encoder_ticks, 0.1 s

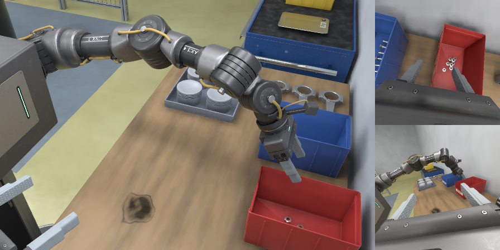R joints 52 51 3 128 -63 22 -83, 454 -215 1229, 32 94 -7, 95 -32 6, 110. L joints 109 2 -121 35 -58 15 -49, 823 174 1059, 57 0 -82, 0 -100 0, 74. Torso joints 672. Camera 759 -448 1671, -25 71 -66, 94 34 2
2636,2628,2082,3502,1327,2295,1098,110,3291,2068,671,2443,1386,2222,1496,74,672

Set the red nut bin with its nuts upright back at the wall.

2635,2629,2083,3502,1327,2295,1098,110,3361,2157,761,2655,1333,2110,1561,93,672
